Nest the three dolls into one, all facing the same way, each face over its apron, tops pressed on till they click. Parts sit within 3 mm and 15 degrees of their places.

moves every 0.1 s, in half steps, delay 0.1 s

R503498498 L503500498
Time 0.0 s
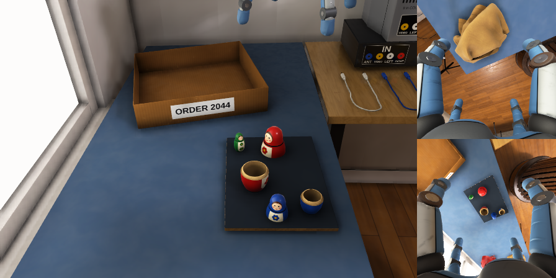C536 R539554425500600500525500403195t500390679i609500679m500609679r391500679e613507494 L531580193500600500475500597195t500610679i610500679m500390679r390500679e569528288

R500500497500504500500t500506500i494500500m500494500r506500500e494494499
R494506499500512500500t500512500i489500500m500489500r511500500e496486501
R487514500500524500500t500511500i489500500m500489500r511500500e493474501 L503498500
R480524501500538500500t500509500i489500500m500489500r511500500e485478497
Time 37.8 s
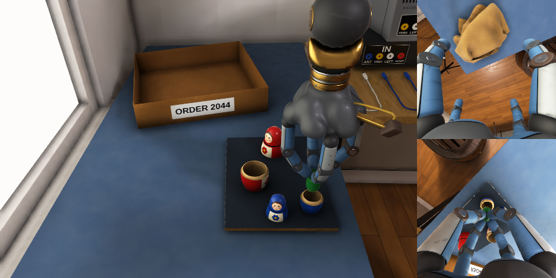C536 R543615377500600501401500510011t500485678i515500679m500515678r484500679e564494465 L531580193500600500475500597195t500610679i610500679m500390679r390500679e569528288

hold
R504498499500500500500
hold
R502500499
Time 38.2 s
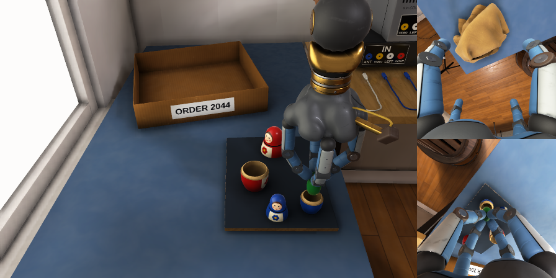C536 R543615376500600500401500514011t500485678i515500679m500515678r484500679e564494465 L532580193500600500475500597195t500610679i610500679m500390679r390500679e569528288

R502508499
R503518500
R503528500
R502536499
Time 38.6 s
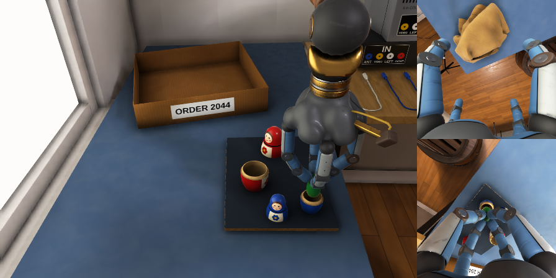C536 R543618376500600500401500514011t500485678i515500679m500515678r484500679e564498465 L532580193500600500475500597195t500610679i610500679m500390679r390500679e569528288

R502532499e493524491
R502520499e493514491
R502512499e495510494
R503508498
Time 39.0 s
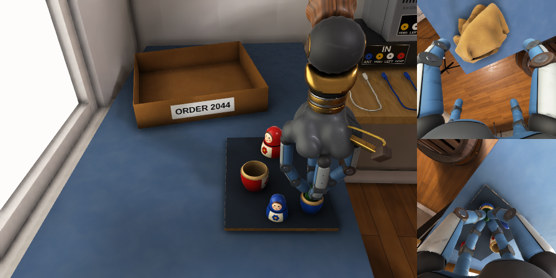C536 R543625377500600500401500514011t500485678i515500679m500515678r484500679e563501464 L531580193500600500475500597195t500610679i610500679m500390679r390500679e569528288

hold
Ri488499494m501489494r513501493
hold
hold
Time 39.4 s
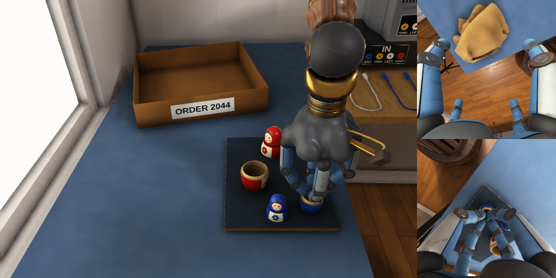C536 R543626376500600500401500514011t500485678i515500679m500515678r484500679e563502464 L532580193500600500475500597195t500610679i610500679m500390679r390500679e569528288

Rt500504498i494500497m500495497r507500497
Rt500501500i499500500m499500500r500499500
Rt500499500i501500500m500501500r499500500
Rt500498500i502500500m500501500r498500500
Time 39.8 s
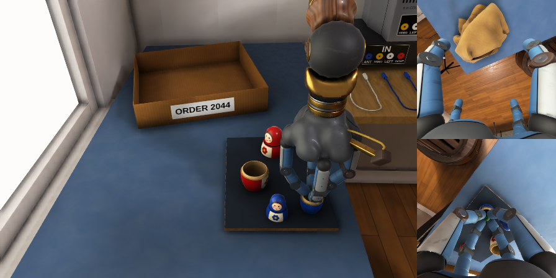C536 R543626376500600500401500514013t500484679i516500680m500517679r484500680e563502464 L531580193500600500475500597195t500610679i610500679m500390679r390500679e569528288

Rt500498499i502500499m500502499r498500499
Rt500497499i503500499m500503499r497500499
Rt500492500i508500500m500508500r491500500
Rt500488501i512500500m500512501r487500500
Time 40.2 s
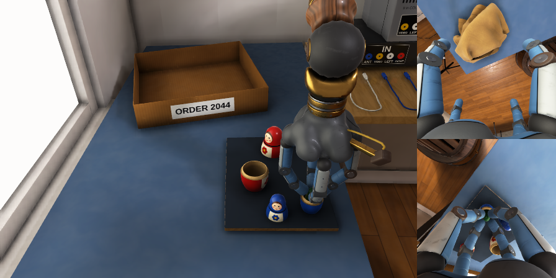C536 R543626376500600500401500514017t500482678i518500679m500518678r482500679e563502464 L531580193500600500475500597195t500610679i610500679m500390679r390500679e569528288

hold
Rr494500500
Rm500503500
hold
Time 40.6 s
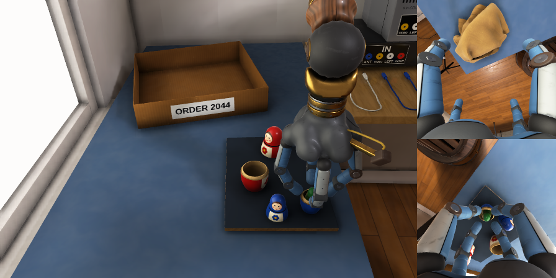C536 R543626376500600500401500514040t500470679i529500679m500529679r470500679e563502464 L531580193500600500475500597195t500610679i610500679m500390679r390500679e569528288

R503492500
R503482500
R493470498500504500500
R481460495500510500500
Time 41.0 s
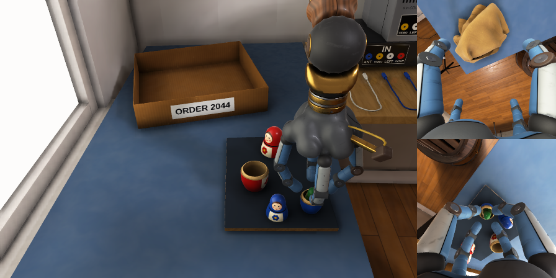C536 R542622376500600500401500515041t500470679i530500679m500530679r470500679e564500464 L531580193500600500475500597195t500610679i610500679m500390679r390500679e569528288

R462462494500520500500e490482487
R443478492500532500500e486494486
R441494491500540500500
R451504490500542500500
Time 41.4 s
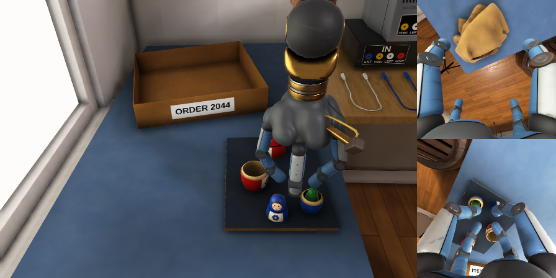C536 R532617375500600500406500533041t500470679i530500679m500530679r470500679e562497463 L532580193500600500475500597195t500610679i610500679m500390679r390500679e569528288

R467506493501538502500
R486510498501530502500
R496508498500520503500
hold
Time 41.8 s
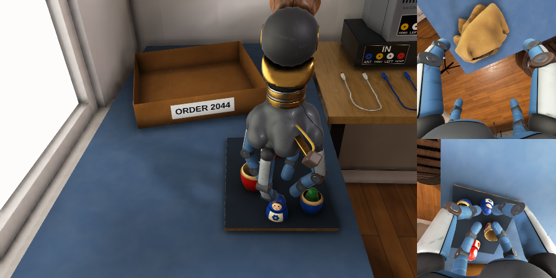C536 R526620374500600500419500558041t500470679i530500679m500530679r470500679e561503461 L531580193500600500475500597195t500610679i610500679m500390679r390500679e569528288

hold
R503498498500500500500
hold
hold
R503512500e494506492
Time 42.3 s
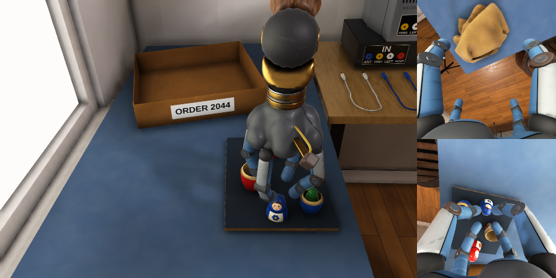C536 R526620374500600500419500559041t500470679i530500679m500530679r470500679e561503461 L531580193500600500475500597195t500610679i610500679m500390679r390500679e569528288

R503528500e493514491
R502540499
R503546498
R503536498
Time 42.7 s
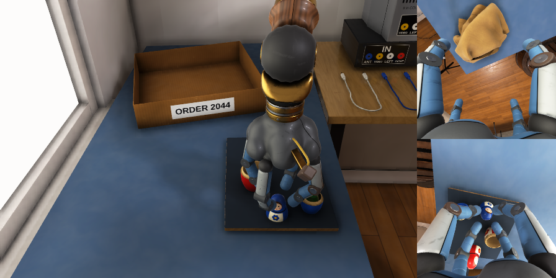C536 R526628374500600500419500558041t500470679i530500679m500530679r470500679e560509460 L531580193500600500475500597195t500610679i610500679m500390679r390500679e569528288

R503522500
hold
R502500499
hold
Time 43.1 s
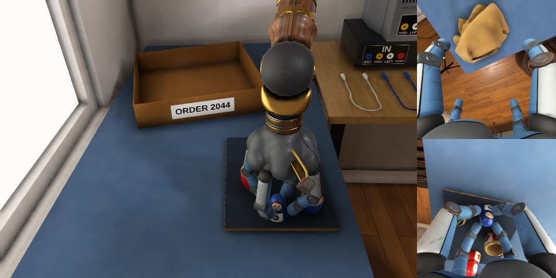C536 R526632374500600500419500559041t500470679i530500679m500530679r470500679e561511459 L532580193500600500475500597195t500610679i610500679m500390679r390500679e569528288

hold
Rt500504500i497500500m500497500r503500500
Rt500506500i495500500m500495500r505500500
Rr505500500
Rt500506500i495500500m500495500r506500500
Rt500506500i495500500m500495500r506500500
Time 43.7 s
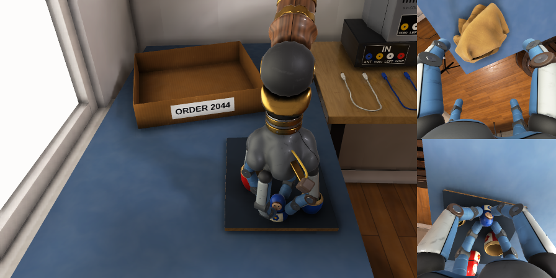C536 R526632374500600500419500559032t500475679i527500679m500527679r473500679e561511459 L531580193500600500475500597195t500610679i610500679m500390679r390500679e569528288

Rt500506500i495500500m500495500r506500500
Rt500502499i499500499m500498499r502500499
Rt500511494i485500492m500484492r515500492
Rt500520487i472500482m500471481r529500481
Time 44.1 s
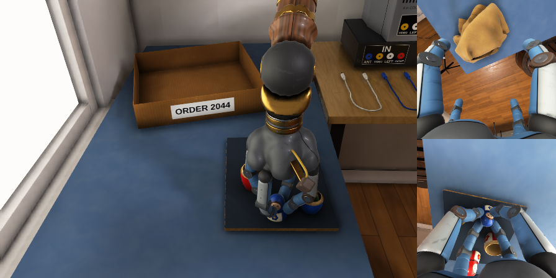C536 R526631374500600500419500559027t500478680i524500679m500525680r477500680e561511459 L532580193500600500475500597195t500610679i610500679m500390679r390500679e569528288

Rt500527482i463500474m500462473r538500473
Ri464500475r537500474
R503494498i465500476m500463475
R503492498t500525484
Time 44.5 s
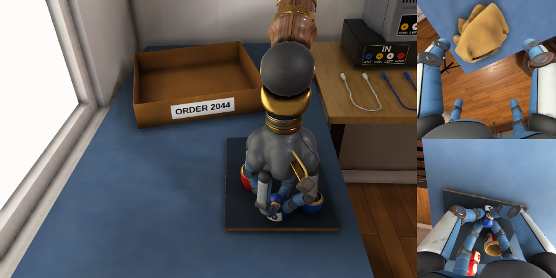C536 R526632374500600500419500559023t500480678i522500678m500523678r479500678e561511459 L531580193500600500475500597195t500610679i610500679m500390679r390500679e569528288

R503488500500496500500
R503484500500490500500
R504480499500478500500e491478492
R506474498500464500500e489466493
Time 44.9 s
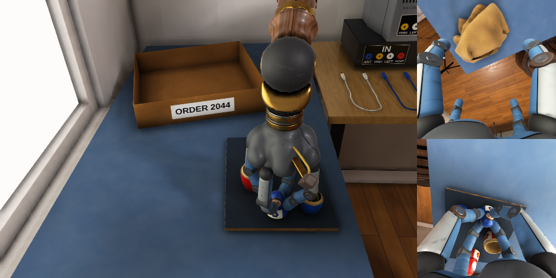C536 R526629374500600500416500554023t500480678i522500678m500523678r478500678e560507459 L531580193500600500475500597195t500610679i610500679m500390679r390500679e569528288

R509470498500446500500e491460495
R513468500500434500500e491460492
R518464501500426500500e493454495
R524466501500422500500e495454494 Le499500498
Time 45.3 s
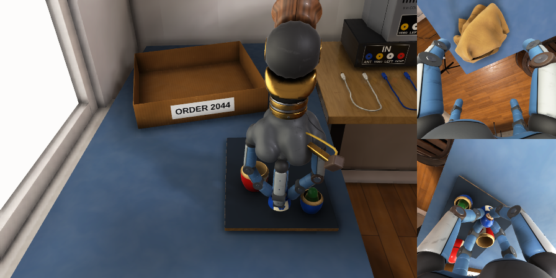C536 R528622374500600500401500512023t500480678i522500678m500523678r478500678e559497459 L531580193500600500475500597195t500610679i610500679m500390679r390500679e570528288

R528470503502422499500e494454492
R530474502502422499500e496460495
R527476502500422500500e498464494
R528482500500424500500e497464493
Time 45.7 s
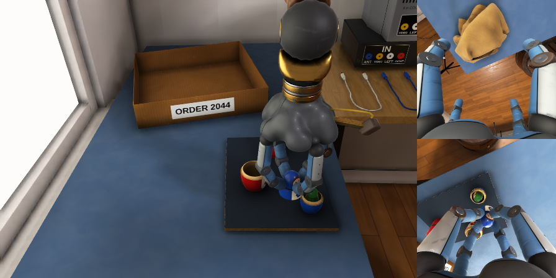C536 R533616375500600500412500452023t500480678i522500678m500523678r479500678e559487459 L531580193500600500475500597195t500610679i610500679m500390679r390500679e569528288

R528486500500424500500e494470487
R525488503502422499500e493474485
R524492501502422499500e492478483
R521496501500422500500e492476483
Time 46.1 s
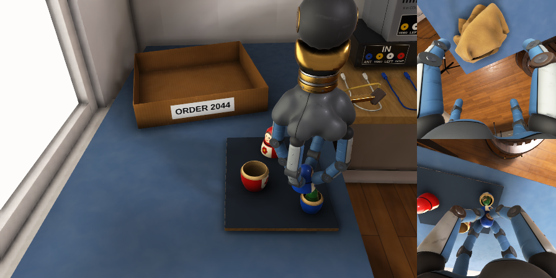C536 R539614376500600500455500411023t500480678i522500678m500523678r478500678e558480457 L532580193500600500475500597195t500610679i610500679m500390679r390500679e569528288

R520500499500424500500e492478486
R516500500500426500500e489480480
R513502500500436500500i466499477m501463474r536501475e493496488
R507502499500450500500e503522510
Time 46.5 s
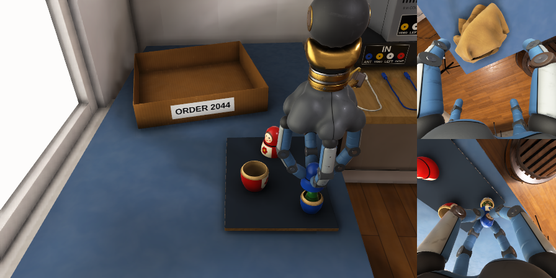C536 R542614376500600500511500401023t500480678i522500678m500523678r478500678e557476454 L531580193500600500475500597195t500610679i610500679m500390679r390500679e569528288

R506502501500466500500
R504502499500482500500
R503500498500492500500
hold
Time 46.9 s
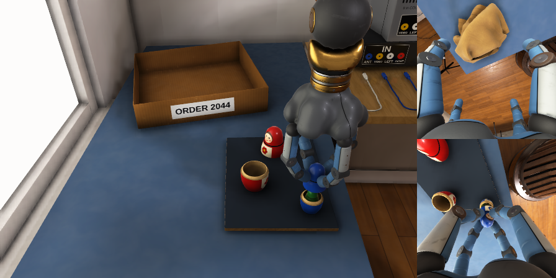C536 R543615376500600500533500406023t500480678i522500678m500523678r479500678e558478455 L531580193500600500475500597195t500610679i610500679m500390679r390500679e569528288

hold
hold
R501510502
R501520502
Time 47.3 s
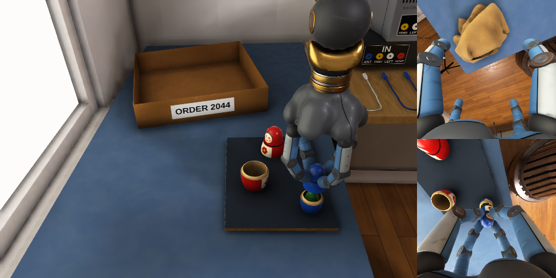C536 R543615376500600500534500406023t500480678i522500678m500523678r479500678e558479456 L532580193500600500475500597195t500610679i610500679m500390679r390500679e569528288

R501528502
R501530502
R503522498
R503512498
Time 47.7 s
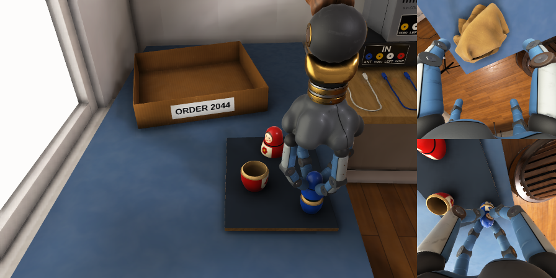C536 R543621377500600500534500406023t500480678i522500678m500523678r479500678e557483456 L531580193500600500475500597195t500610679i610500679m500390679r390500679e569528288

R503510500
R503510500
R502510499
R502512499
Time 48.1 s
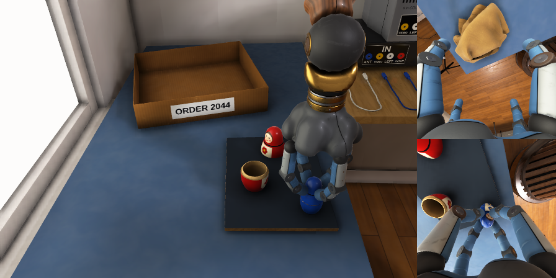C536 R543624377500600500534500406023t500480678i522500678m500523678r479500678e557486455 L532580193500600500475500597195t500610679i610500679m500390679r390500679e569528288

R503514500
R503518500
Ri465500476m500464475r536500475
hold
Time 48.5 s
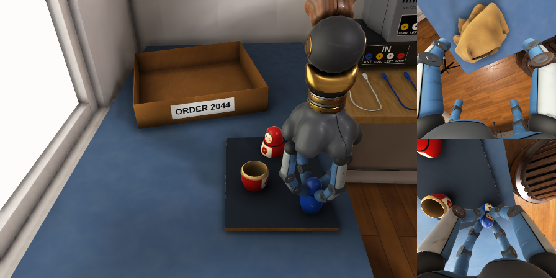C536 R543624376500600500534500406023t500480678i522500677m500523678r479500678e556487455 L532580193500600500475500597195t500610679i610500679m500390679r390500679e569528288

hold
R503502500
R501486502500502500500
R487460510500516500500
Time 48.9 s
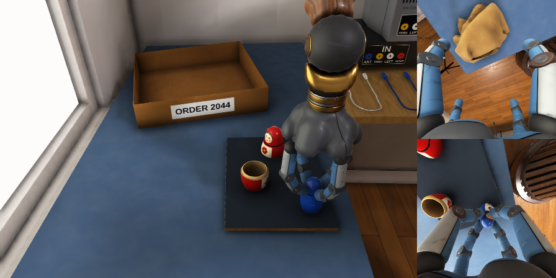C536 R542624377500600500534500406023t500480678i522500678m500523678r479500678e557486455 L531580193500600500475500597195t500610679i610500679m500390679r390500679e569528288

R471432521500532500500
R453434535500550500500e526452523
R438448544500564500500
R429464549500570500500
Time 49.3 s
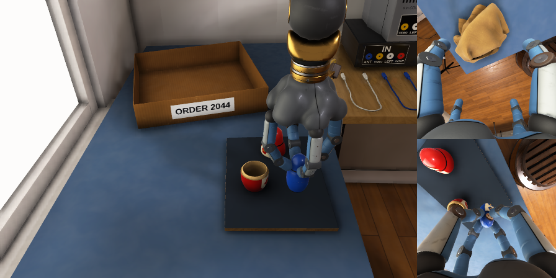C536 R534611383500600500504500400023t500480678i522500678m500523678r479500678e561478460 L532580193500600500475500597195t500610679i610500679m500390679r390500679e569528288

R432478546500572500500e514500514
R443490538500570500500e505506506
R457496529501566502500e502514506
R474502518501552502500e497514500
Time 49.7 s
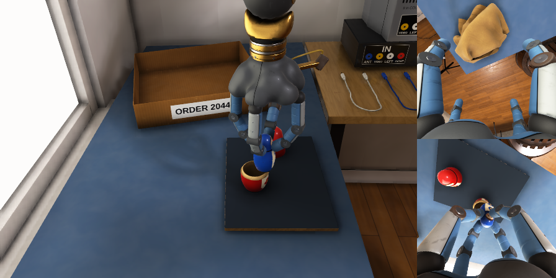C536 R518607393500600500446500416023t500480678i522500678m500523678r479500678e566477465 L531580193500600500475500597195t500610679i610500679m500390679r390500679e569528288

R489506509501536502500e495512497
R497504502501518502500e495510497
hold
hold
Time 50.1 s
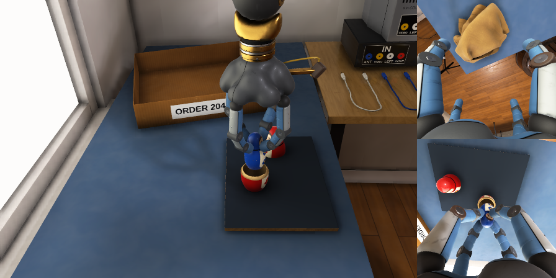C536 R516609395500600500432500427023t500480678i522500678m500523678r479500678e566478465 L531580193500600500475500597195t500610679i610500679m500390679r390500679e569528288

hold
R503510500500498500500
R504522502
R503538500500496500500
R503546498e483538488
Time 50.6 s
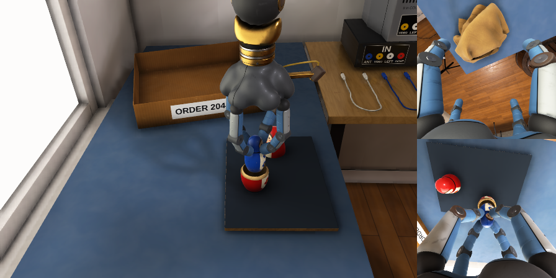C536 R516612395500600500433500426023t500480678i522500678m500523678r479500678e565482465 L532580193500600500475500597195t500610679i610500679m500390679r390500679e569528288

R503542498500496500500e484532487
R502528499
R504516499
R504508499
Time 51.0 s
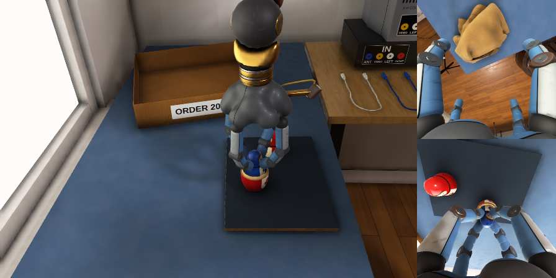C536 R516621395501600500435500424023t500480678i522500678m500523678r479500678e564487464 L531580193500600500475500597195t500610679i610500679m500390679r390500679e569529288

hold
hold
hold
Rt500520488i472500483m500472483r528500482
R502498499t500507496i490500495m500490495r510500495
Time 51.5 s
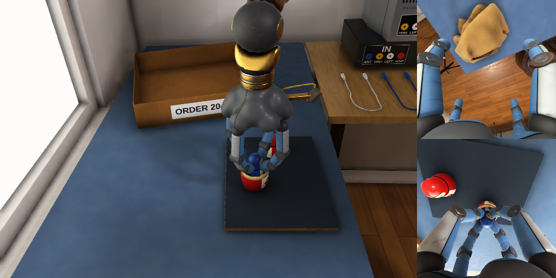C536 R517622395500600500435500424024t500480678i522500678m500523678r479500678e563487463 L531580193500600500475500597195t500610679i610500679m500390679r390500679e569529288

Rt500499500i501500500m500501500r499500500
Rt500499500i501500500r499500500
Rt500498500i501500500m500501500r499500500
Rt500498499i501500499m500501499r499500499
Rt500493500i505500500m500505500r495500500
Rt500488500i513500500m500513500r487500500
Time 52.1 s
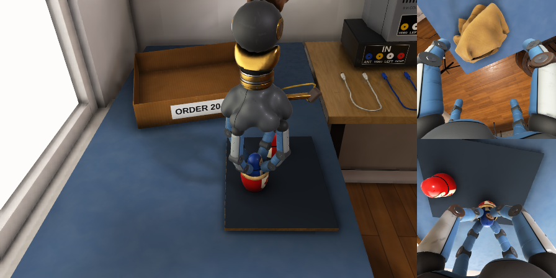C536 R517622395500600500435500424030t500476678i525500678m500526678r476500678e563487463 L531580193500600500475500597195t500610679i610500679m500390679r390500679e569529288

Rt500489501i514500501
Rt500493500i508500500m500507500
Ri502500501
hold
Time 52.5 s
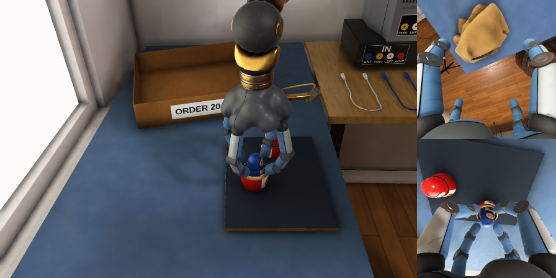C536 R517622395500600500435500424053t500464679i537500678m500537678r464500679e563488463 L531580193500600500475500597195t500610679i610500679m500390679r390500679e569529288

R502496499
R502486499
R503470500
R506450501500502500500
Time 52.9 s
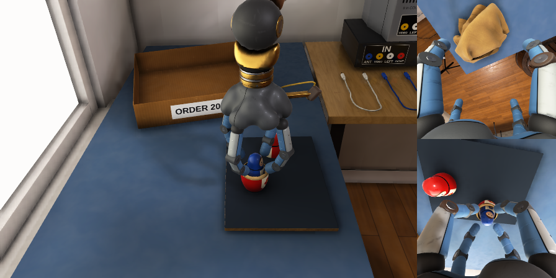C536 R516619395500600500435500424053t500464679i536500679m500537678r463500679e564485464 L531580193500600500475500597195t500610679i610500679m500390679r390500679e569529288

R509438508500508500500e516460510
R519442533500526500500e532458523
R532458559500546500500e548466538
R540478578500562500500e559476545
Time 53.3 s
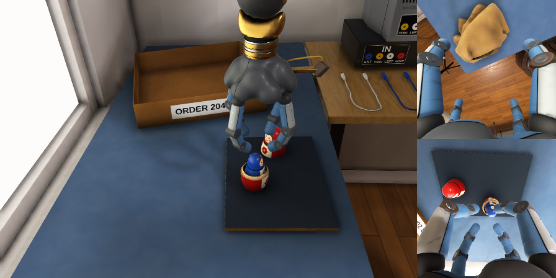C536 R520607403500600500421500439053t500464679i536500679m500537678r463500679e572476470 L531580193500600500475500597195t500610679i610500679m500390679r390500679e569528288

R542494584500570500500e563484547
R541508577500574500500e556500542
R535518567500576500500e547510537
R527528550500574500500e531522526
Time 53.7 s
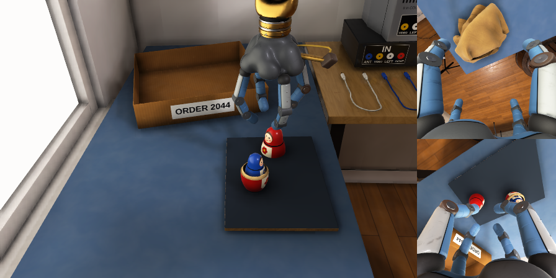C536 R528608419500600500401500484053t500464679i536500679m500537678r463500679e583473478 L532580193500600500475500597195t500610679i610500679m500390679r390500679e569529288

R518530532502570499500e512528516
R510524515502554499500e501528507
R507516505500536500500e496520501
R504508499500518500500e498512501
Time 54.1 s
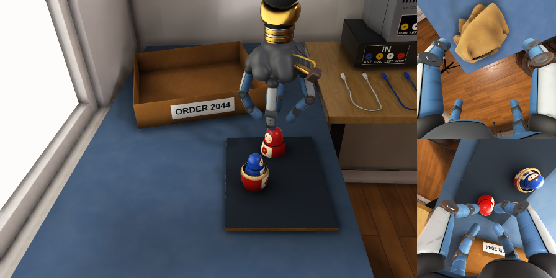C536 R531614425500600500405500531053t500464679i536500679m500537678r463500679e589478483 L531580193500600500475500597195t500610679i610500679m500390679r390500679e569528288

hold
R502496499
hold
R502500499
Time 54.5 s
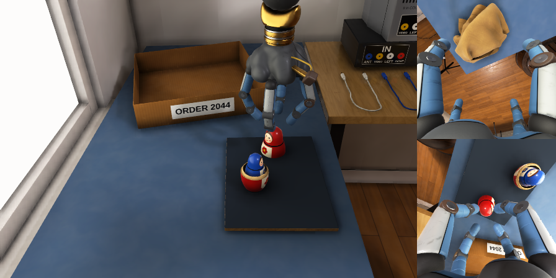C536 R531615425500600500407500536053t500464679i536500679m500537678r463500679e589479483 L531580193500600500475500597195t500610679i610500679m500390679r390500679e569529288

R503508500
R503518500
R504532499
R504542499
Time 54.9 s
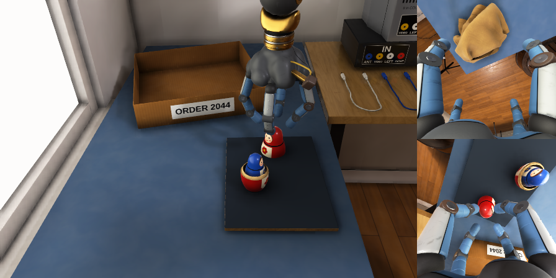C536 R531618425500600500406500535053t500464679i536500679m500537678r463500679e589481483 L531580193500600500475500597195t500610679i610500679m500390679r390500679e569529288

R504542499
R502536499e497546502
R502524499e506544508
R503512500e509534508
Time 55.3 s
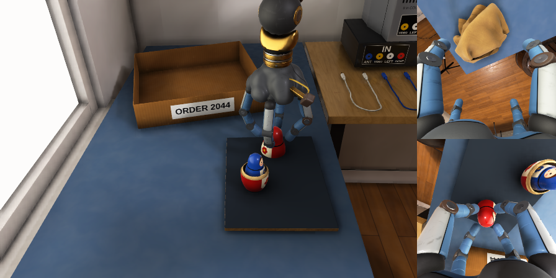C536 R531628425501600500406501535053t500464679i536500679m500537678r463500679e587490483 L531580193500600500475500597195t500610679i610500679m500390679r390500679e569529288

R502502499e501520502
hold
hold
hold
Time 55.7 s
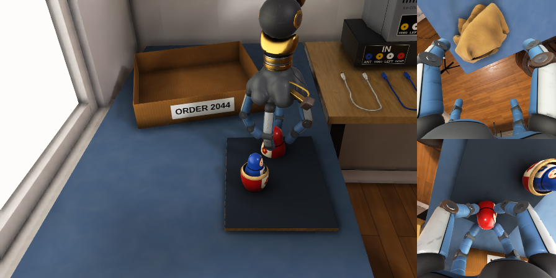C536 R531629425500600500406500535053t500464679i536500679m500537678r463500679e589494485 L532580193500600500475500597195t500610679i610500679m500390679r390500679e569528288

hold
hold
hold
R503498500
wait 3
Rt500505500i494500499m500496500r504500500
Ri494500499
Rt500505500i495500500r504500500
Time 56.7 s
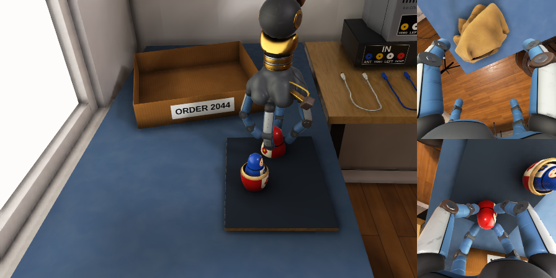C536 R531629426500600500406500535050t500466679i534500679m500536678r465500679e589494485 L531580193500600500475500597195t500610679i610500679m500390679r390500679e569528288

Rt500505500i496500500m500496500r505500500
Rt500505500i496500500m500496500
Rt500505500i495500500r505500500
Rt500502500i495500500m500496500r505500500
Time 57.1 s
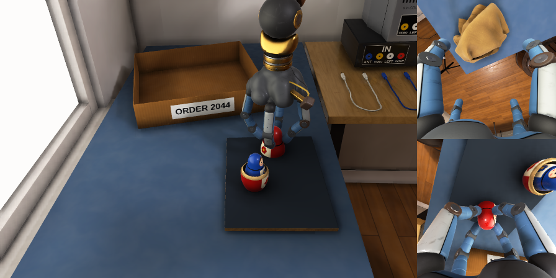C536 R531629426500600500406500535040t500472679i529500679m500531679r469500679e589494485 L531580193500600500475500597195t500610679i610500679m500390679r390500679e569528288

Ri498500499m500499499r501500499
Rt500511495i485500492m500485493r515500493
Rt500521488i471500482m500472484r528500483
Rt500527483i463500475m500463477r537500476
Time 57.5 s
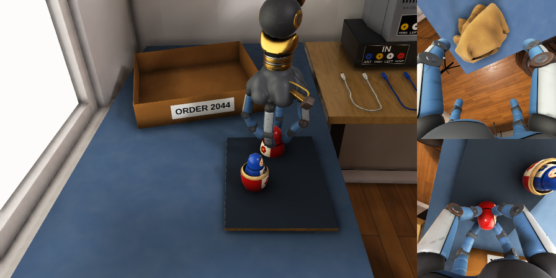C536 R531629426500600500406500535037t500474679i527501678m500530678r471500678e589494485 L531580193500600500475500597195t500610679i610500679m500390679r390500679e569529288

Rt500525484i464499477m501464478r536500477
R502494499
R502488499t500524486i465498478
R503478498501494502500
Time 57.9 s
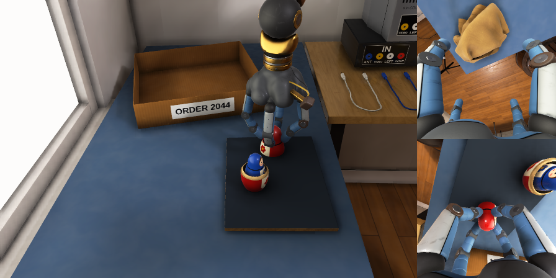C536 R531628426500600500406500535035t500475678i526501678m499530678r472500678e589494485 L531580193500600500475500597195t500610679i610500679m500390679r390500679e569528288

R502468496500482500500
R498458488500466500500
R494448479500448500500e484458487
R489446470500434500500e473454478
